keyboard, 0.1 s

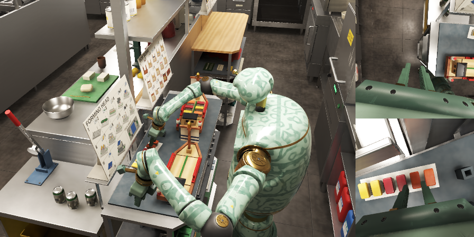R -160 1127 1415, -28 95 11, 36 0 93, 32. L -153 904 805, -23 97 11, 42 0 91, 24. Base. Camera 2081, -1 57 82, 100 2 0

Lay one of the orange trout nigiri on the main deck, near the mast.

R> a3 f6 w3
